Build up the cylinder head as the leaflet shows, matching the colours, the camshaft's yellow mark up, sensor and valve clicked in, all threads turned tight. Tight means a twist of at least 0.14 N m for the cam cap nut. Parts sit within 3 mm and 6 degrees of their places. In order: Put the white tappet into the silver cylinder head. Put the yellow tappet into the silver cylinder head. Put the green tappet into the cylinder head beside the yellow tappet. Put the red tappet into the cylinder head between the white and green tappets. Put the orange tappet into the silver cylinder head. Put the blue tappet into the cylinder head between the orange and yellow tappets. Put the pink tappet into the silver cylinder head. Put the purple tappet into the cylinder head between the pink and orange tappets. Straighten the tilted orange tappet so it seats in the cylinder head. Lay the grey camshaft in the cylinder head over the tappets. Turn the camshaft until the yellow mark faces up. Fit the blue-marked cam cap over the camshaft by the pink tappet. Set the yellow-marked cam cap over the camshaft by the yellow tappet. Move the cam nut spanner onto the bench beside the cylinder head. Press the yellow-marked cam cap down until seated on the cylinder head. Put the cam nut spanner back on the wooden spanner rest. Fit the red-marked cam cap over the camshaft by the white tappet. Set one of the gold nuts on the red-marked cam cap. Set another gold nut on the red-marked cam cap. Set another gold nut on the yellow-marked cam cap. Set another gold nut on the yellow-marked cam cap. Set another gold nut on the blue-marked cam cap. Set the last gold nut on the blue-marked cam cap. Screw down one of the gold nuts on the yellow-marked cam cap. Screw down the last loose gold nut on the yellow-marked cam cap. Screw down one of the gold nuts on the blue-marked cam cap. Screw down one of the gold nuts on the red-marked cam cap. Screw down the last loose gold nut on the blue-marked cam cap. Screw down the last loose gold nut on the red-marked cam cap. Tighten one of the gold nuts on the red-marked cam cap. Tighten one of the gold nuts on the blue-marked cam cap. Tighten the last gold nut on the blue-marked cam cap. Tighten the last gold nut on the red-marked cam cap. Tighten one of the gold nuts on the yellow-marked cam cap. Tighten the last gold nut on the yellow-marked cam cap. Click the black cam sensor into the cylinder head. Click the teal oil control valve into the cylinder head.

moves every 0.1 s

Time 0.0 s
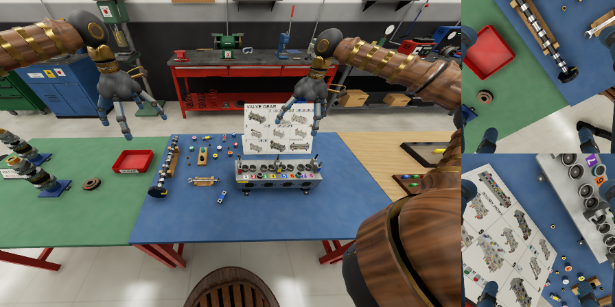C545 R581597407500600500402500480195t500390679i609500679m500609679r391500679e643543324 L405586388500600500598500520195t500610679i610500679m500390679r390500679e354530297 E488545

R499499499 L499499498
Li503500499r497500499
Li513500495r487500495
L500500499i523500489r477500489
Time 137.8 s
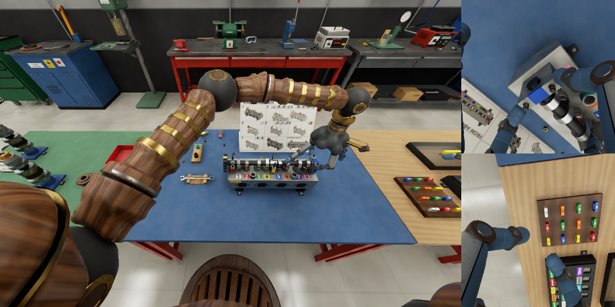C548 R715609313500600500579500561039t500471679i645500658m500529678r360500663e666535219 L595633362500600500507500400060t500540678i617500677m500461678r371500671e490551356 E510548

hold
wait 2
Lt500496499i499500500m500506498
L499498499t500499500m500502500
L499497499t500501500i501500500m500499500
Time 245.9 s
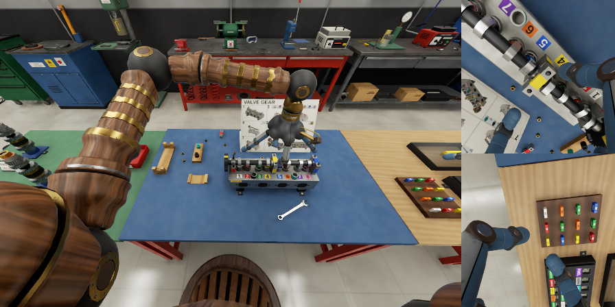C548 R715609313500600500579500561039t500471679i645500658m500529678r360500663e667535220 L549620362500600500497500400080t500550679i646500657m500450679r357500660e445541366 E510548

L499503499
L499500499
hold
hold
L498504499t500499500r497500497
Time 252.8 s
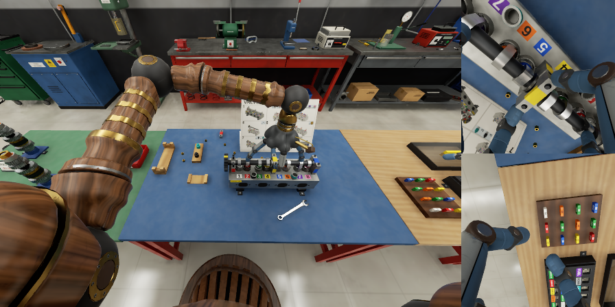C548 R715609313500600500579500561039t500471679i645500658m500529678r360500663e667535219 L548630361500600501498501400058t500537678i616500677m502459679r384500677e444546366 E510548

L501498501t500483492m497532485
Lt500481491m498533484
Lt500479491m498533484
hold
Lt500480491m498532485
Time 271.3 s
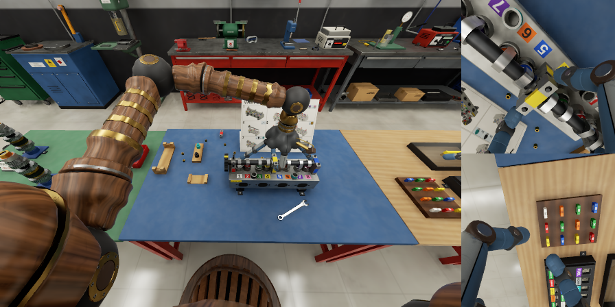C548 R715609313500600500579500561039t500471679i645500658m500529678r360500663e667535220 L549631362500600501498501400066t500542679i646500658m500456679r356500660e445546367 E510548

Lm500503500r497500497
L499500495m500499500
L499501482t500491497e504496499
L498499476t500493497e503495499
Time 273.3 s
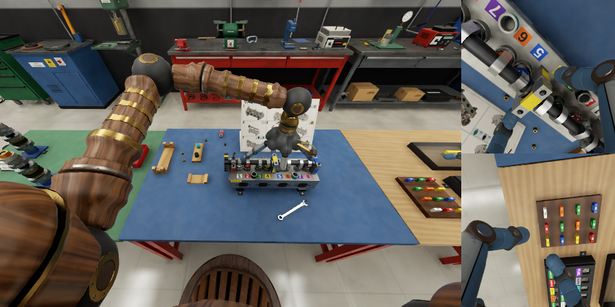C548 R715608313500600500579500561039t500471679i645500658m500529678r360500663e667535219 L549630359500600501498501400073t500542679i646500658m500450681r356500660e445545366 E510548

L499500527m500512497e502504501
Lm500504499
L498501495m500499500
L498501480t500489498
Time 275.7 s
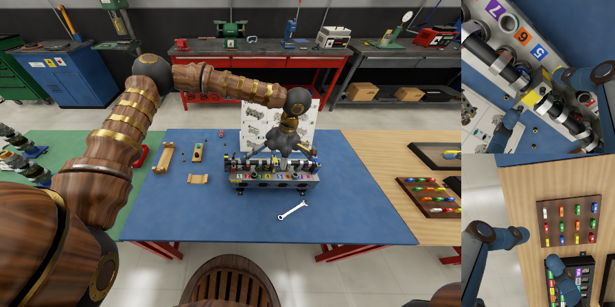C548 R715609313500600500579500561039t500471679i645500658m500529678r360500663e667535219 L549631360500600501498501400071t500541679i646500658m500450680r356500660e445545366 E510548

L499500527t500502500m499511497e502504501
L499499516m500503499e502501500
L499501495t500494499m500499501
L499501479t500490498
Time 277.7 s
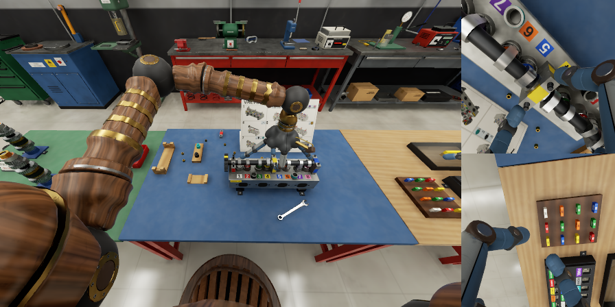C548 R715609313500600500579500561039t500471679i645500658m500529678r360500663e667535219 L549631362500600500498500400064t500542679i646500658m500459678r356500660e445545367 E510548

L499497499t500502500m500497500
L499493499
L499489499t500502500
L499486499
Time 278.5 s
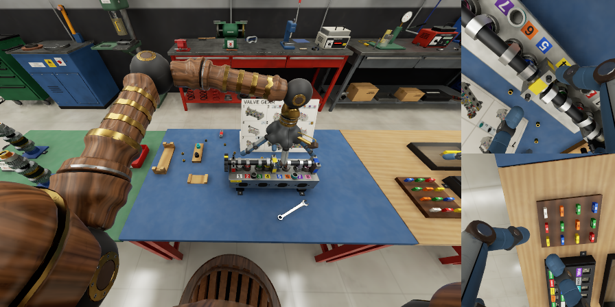C548 R715609313500600500579500561039t500471679i645500658m500529678r360500663e667535220 L549626362500600500498500400069t500545679i646500658m500456679r356500660e445543366 E510548

L499493498500499500500t500495500m500505500r498500498
L499487495t500489500m500510500
L500484484500497500500t500489500m500511500e504488497
L501487471500494500500t500488500m500512500e507488497
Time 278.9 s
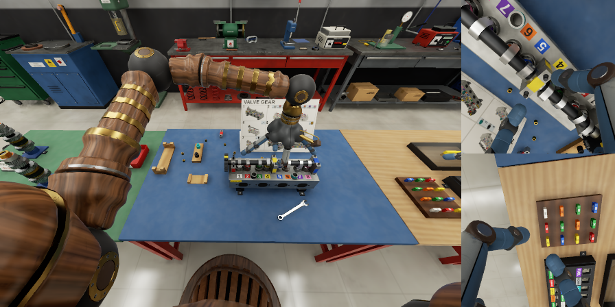C548 R715609313500600500579500561039t500471679i645500658m500529678r360500663e667535219 L549622359500600500500500400052t500535679i646500658m500463679r357500660e445540365 E510548

L503497459500491500500t500497499m500504499e512494498
L504510450500488500500t500487494i496500504m500519491r500500499e518497498
L505523447500486500500t500497500i501500500m500503500r497500497e523503499
L505532448499484500500t500499502e526510500
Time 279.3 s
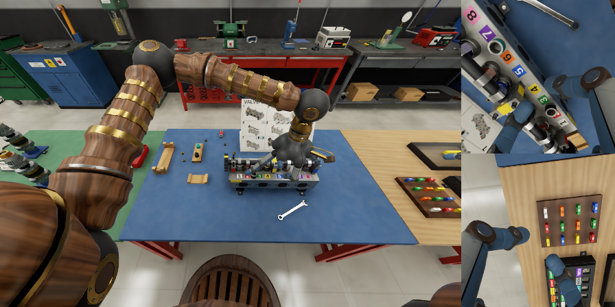C548 R715609313500600500579500561039t500471679i645500658m500529678r360500663e667535220 L552625339500600501518501402027t500524675i645500659m500478674r360500663e452538365 E510548

L504539451499484500500t500505502i501500499m500495503e527516501
L503543455499484500500t500488494i498500502m500518491r498500498e530520500
L503545460499487499500t500499501i501500499m500500501r495500496e528523500
L502544467500490499500t500495498i500500499m500507497r497500497
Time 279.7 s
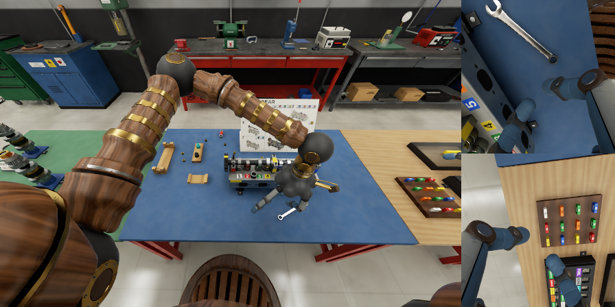C548 R715609313500600500579500561039t500471679i645500658m500529678r360500663e667535220 L553644320500600500540500408018t500520675i644500660m500483674r359500662e464545364 E510548

L501540476500494499500t500506503i502500498m500491505r495500495
L500534485500497499500t500504502i504500496m500494503r495500496
L499525493i503500497r497500497e510516499
L499516497i505500496
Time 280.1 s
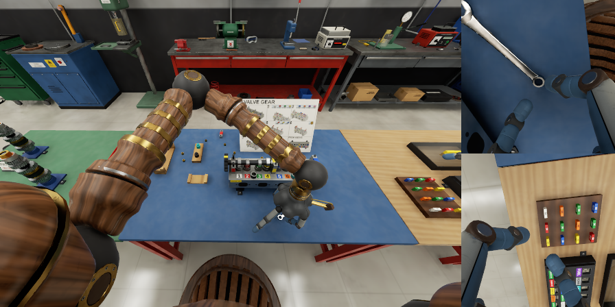C548 R715609313500600500579500561039t500471679i645500658m500529678r360500663e667535220 L554660313500600501546501411032t500526679i642500661m500474678r358500661e470554364 E510548

L499507499i503500497r495500496
Lr495500496
Li504500496
L499499499r497500497
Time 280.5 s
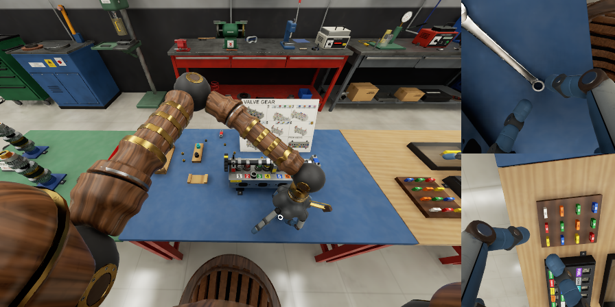C548 R715609313500600500579500561039t500471679i645500658m500529678r360500663e667535220 L554662313500600501546500411033t500527679i642500661m500474679r356500659e471555364 E510548

L499500499t500497500i504500496m500502500
L498503499499500500500t500496498m500505498
L498507499t500488494i501500499m500517492r505500504
L498511499t500498499i505500496m500503499r499500500
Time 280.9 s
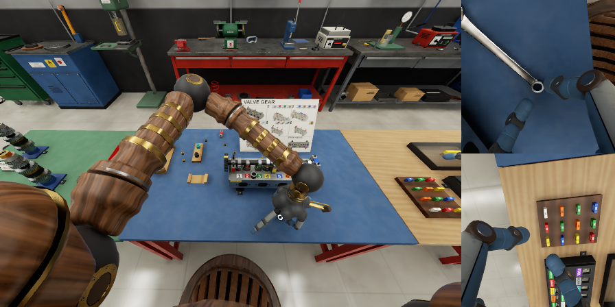C548 R715609313500600500579500561039t500471679i645500658m500529678r360500663e667535220 L554663313500600499546499411022t500521677i641500662m500480676r355500659e470557365 E510548

L498513499t500493497i502500498m500510495r504500503
L498512500t500505504i505500495m500492505r497500497
L498509500t500499500i503500498m500502500r500500501e504504499
L499505499t500506503i503500497m500492504r497500497
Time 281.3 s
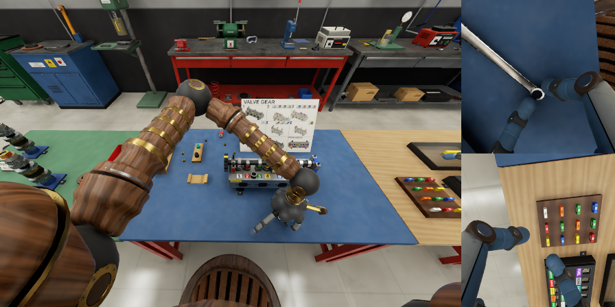C548 R715609313500600500579500561039t500471679i645500658m500529678r360500663e667535220 L553669312500600499546499411019t500520677i641500662m500481677r356500659e471560365 E510548

L500501499500500500500i505500496m500495502
hold
Lt500505502m500496502
Lt500501502m500499502r499500500
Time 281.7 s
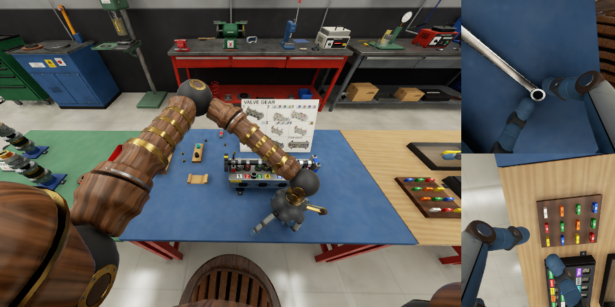C548 R715609313500600500579500561039t500471679i645500658m500529678r360500663e667535220 L554669312500600499546499411022t500521677i646500658m500479677r355500657e471560365 E510548

Lt500498502m500502502
hold
L498501500t500496500m500504500
Lt500494500m500506500
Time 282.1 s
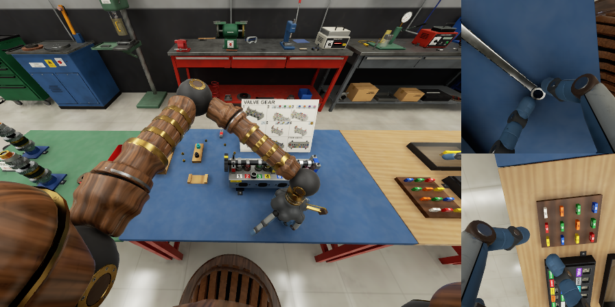C548 R715609313500600500579500561039t500471679i645500658m500529678r360500663e667535220 L554669313500600499546500411018t500519679i646500658m500481679r354500657e471560365 E510548

Lt500494499
Lt500499499m500506499
Lt500497498i499500501m500505497
Lt500493496i496500504m500509494r504500503
Lt500491495i493500506m500511493r509500507
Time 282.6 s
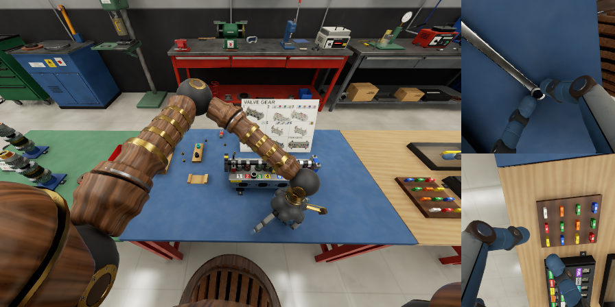C548 R715609313500600500579500561039t500471679i645500658m500529678r360500663e667535220 L554669313500600500546500411014t500517679i645500659m500483679r355500659e471560365 E510548

Lt500492496i491500507
Li490500508r508500506
Li493500505m500511495r508500506
Li497500502r508500505
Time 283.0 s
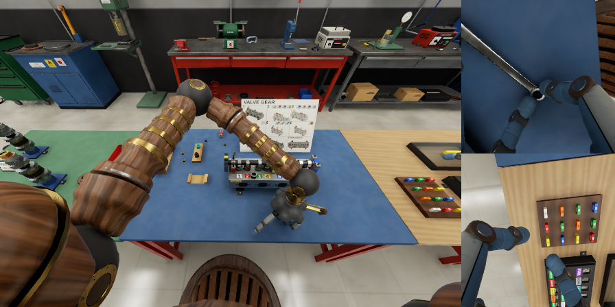C548 R715609313500600500579500561039t500471679i645500658m500529678r360500663e667535220 L554669313500600499546500411013t500516679i631500669m500483679r365500666e471560365 E510548

Li498500501r508500505
Li497500502r508500505
L499501499i496500502r508500505
L499498499i496500502r509500505
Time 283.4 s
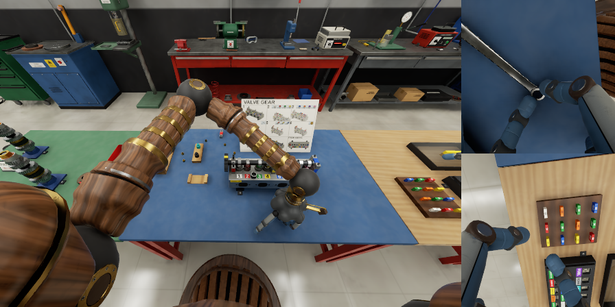C548 R715609313500600500579500561039t500471679i645500658m500529678r360500663e667535220 L554669313500600499546500411013t500516679i628500672m500483679r375500673e471560365 E510548

L500495500
L501492500i496500502r505500502
L501488500i495500502r504500502
L501485500
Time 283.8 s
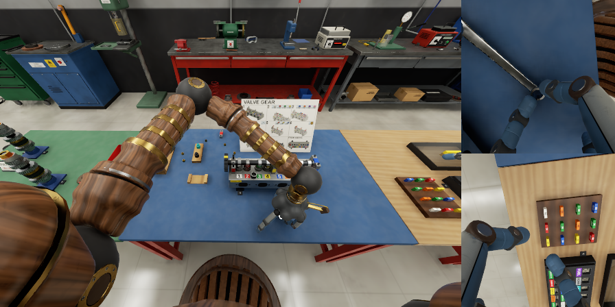C548 R715609313500600500579500561039t500471679i645500658m500529678r360500663e667535220 L554666313500600499546499411013t500516679i622500674m500483679r383500676e471559364 E510548

L501484501i495500502r502500501
L502483501i495500502
L502484501e502488498
L502486501e503490498
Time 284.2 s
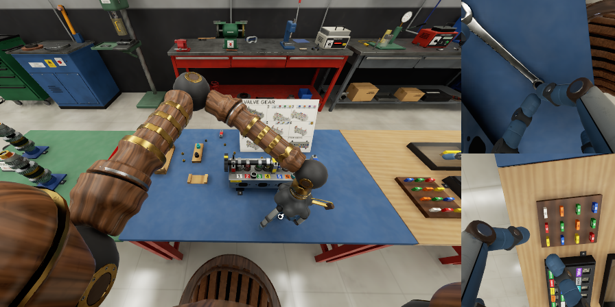C548 R715609313500600500579500561039t500471679i645500658m500529678r360500663e667535220 L555659314500600499546499411000t500510676i617500676m500492675r384500677e470554364 E510548

L501487500
L501490500t500501503i530500481m500497504r469500480
L500493500
Lt500500502m500499503
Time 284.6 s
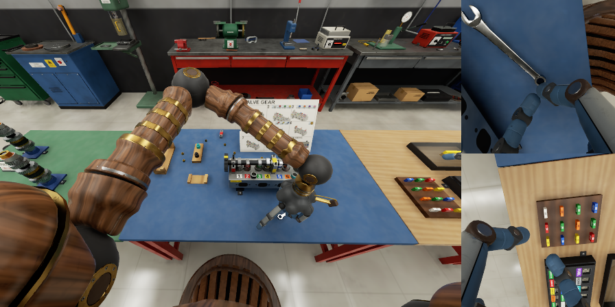C548 R715609313500600500579500561039t500471679i645500658m500529678r360500663e667535220 L556655314500600499546499411001t500511678i639500664m500490678r361500664e470552364 E510548

Lt500496501m500503501
Lm500504500r498500498
Lt500499499m500502499
Lt500495497i499500501m500508496r502500501
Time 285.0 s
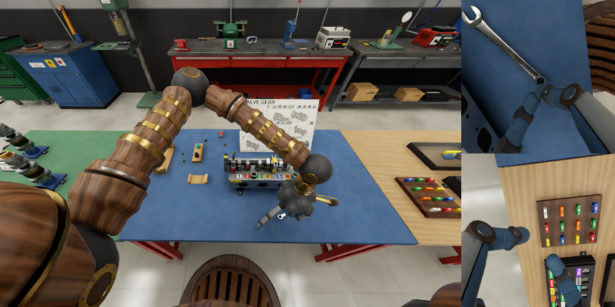C548 R715609313500600500579500561039t500471679i645500658m500529678r360500663e667535220 L556654314500600499546499411000t500508679i646500658m500491679r354500658e470552364 E510548

Lt500493496i496500503m500511494r504500504
Lt500498498i497500502m500505497r503500502
Lt500508500i500500499m500493499r499500500
Lt500516500i504500497m500484500r497500497
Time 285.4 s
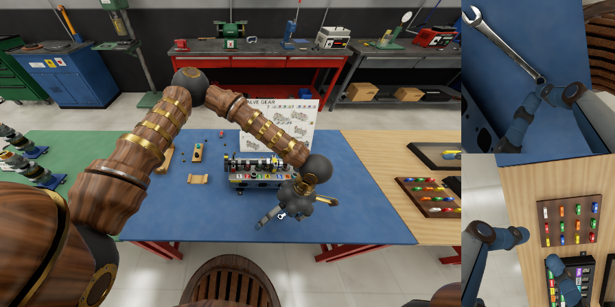C548 R715609313500600500579500561039t500471679i645500658m500529678r360500663e667535220 L556654314500600499546499411000t500510678i642500660m500492678r357500660e470552364 E510548

Lt500515501m500483501
hold
hold
hold
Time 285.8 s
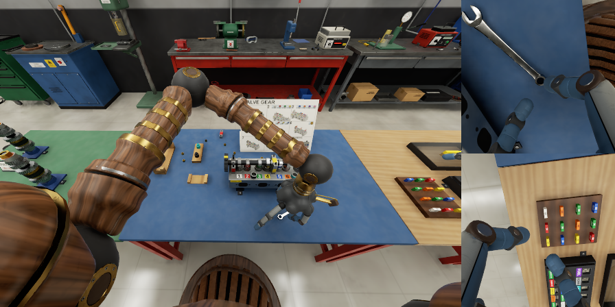C548 R715609313500600500579500561039t500471679i645500658m500529678r360500663e667535220 L556654314500600499546499411029t500524679i645500658m500475679r354500657e470552364 E510548

hold
L498502499
L497506499
L495510498500501500500
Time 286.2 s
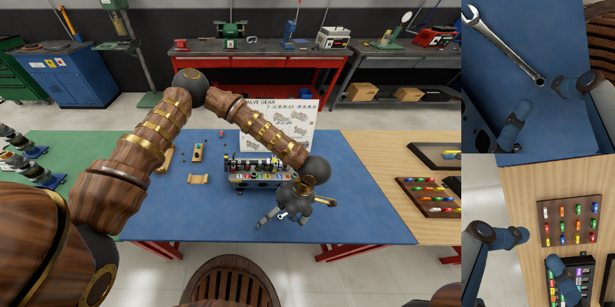C548 R715609313500600500579500561039t500471679i645500658m500529678r360500663e667535220 L556656314500600499546499411030t500525679i645500658m500475679r354500657e470553364 E510548

L494513498
L493517498501501500500
L494519498e504509500
L496518498
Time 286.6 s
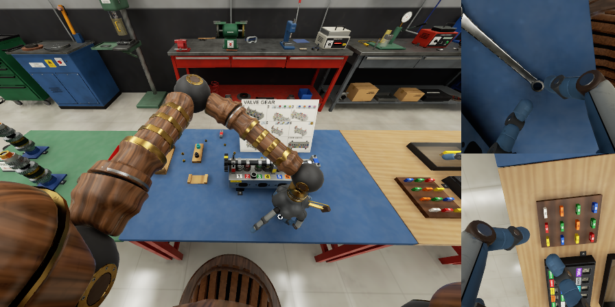C548 R715609313500600500579500561039t500471679i645500658m500529678r360500663e667536220 L553664313499600500544500410030t500525679i645500658m500475679r354500657e470557365 E510548

L498516499
L499513500
L499509500
L499504499
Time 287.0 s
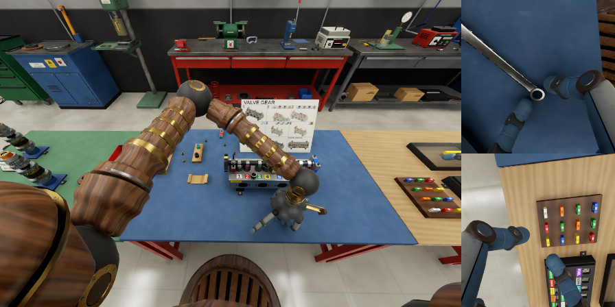C548 R715609313500600500579500561039t500471679i645500658m500529678r360500663e667536220 L554669313500600500544500410029t500524679i645500658m500475679r354500657e471561365 E510548

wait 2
L499500500t500499500m500502500
L499499500t500496500m500505500
hold
Lt500495500m500505500
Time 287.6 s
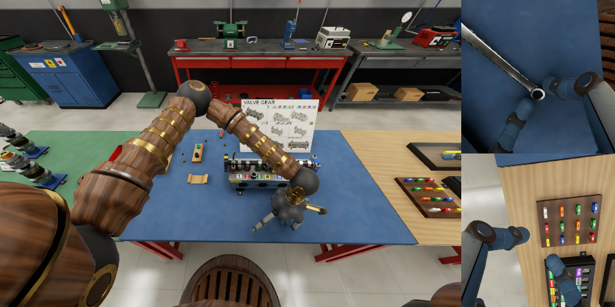C548 R715610313500600500579500561039t500471679i645500658m500529678r360500663e667536220 L554669313500600500544500410023t500521679i645500658m500478679r354500657e471561365 E510548

Lt500495500m500505500
Lt500495500m500505500
Lt500495500m500506500
Lt500499500m500502499
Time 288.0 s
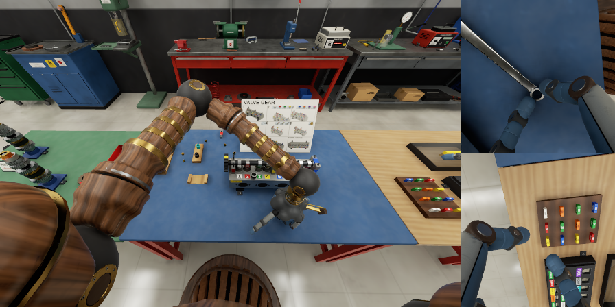C548 R715609313500600500579500561039t500471679i645500658m500529678r360500663e667536220 L554669313500600500544500410015t500516679i645500658m500481680r354500657e471561365 E510548

Lt500497498i499500500m500507496r502500502
Lt500493495i496500503m500513492r505500505
Lt500490494i492500506m500516491r508500506
Li493500506m500514492r508500506
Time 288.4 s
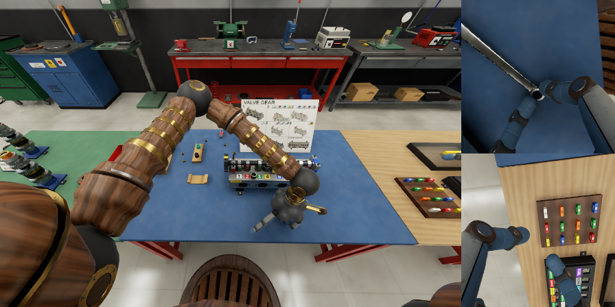C548 R715610313500600500579500561039t500471679i645500658m500529678r360500663e667536220 L554669313500600500544500410013t500515678i637500665m500483678r358500661e471561365 E510548

Li495500504r508500506
Li497500502r508500505
Li497500502r508500505
L499498499r508500505
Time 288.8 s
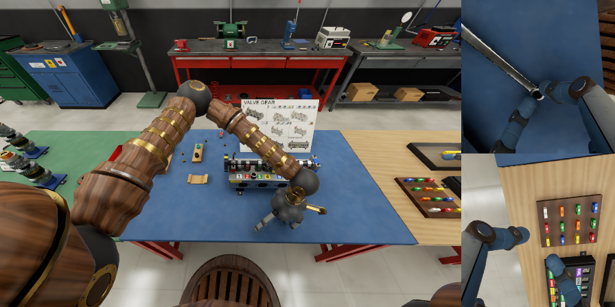C548 R715609313500600500579500561039t500471679i645500658m500529678r360500663e667536220 L554669313500600500544500410012t500515678i631500670m500483678r369500668e471561365 E510548

L499496499i498500501r508500505
L499494499i497500502r508500505
L499493499i497500502m501514493r509500504
L498491499i497500502r509500504
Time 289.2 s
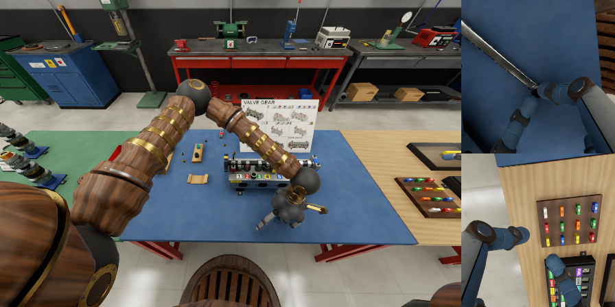C548 R715609313500600500579500561039t500471679i645500658m500529678r360500663e667536220 L554667313500600500544500410000t500509675i628500672m500491674r378500674e471560365 E510548

L498491499i499500501m500506497r506500503e501492499
L499490499
L500489499t500502504i519500485m500496505r471500481
L499488500i519500485
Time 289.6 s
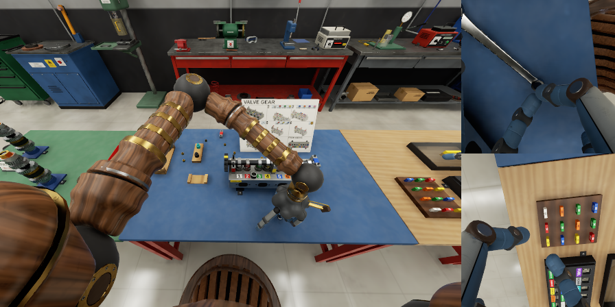C548 R715609313500600500579500561039t500471679i645500658m500529678r360500663e667535220 L553662313500600500544500410000t500509676i630500670m500492675r378500674e470556365 E510548

L499489499t500500503m500498504
L499489499t500496501m500503501
L499491499m500505500r497500498
Lt500498499m500503499
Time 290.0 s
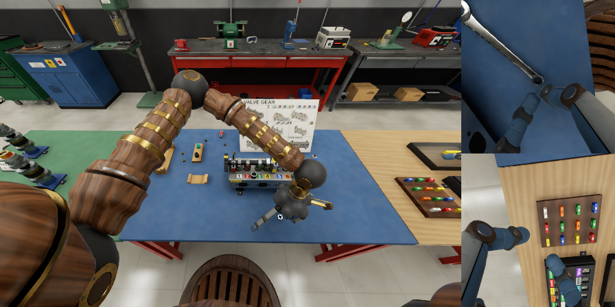C548 R715609313500600500579500561039t500471679i645500658m500529678r360500663e667535220 L554658313500600500544500410000t500508680i646500658m500490679r354500657e469554365 E510548

Lt500494496i497500503m500509495r503500503
Li492500506r507500506
Lt500501501i493500506m500501500
L499499499t500522508i498500502m500472509r502500502
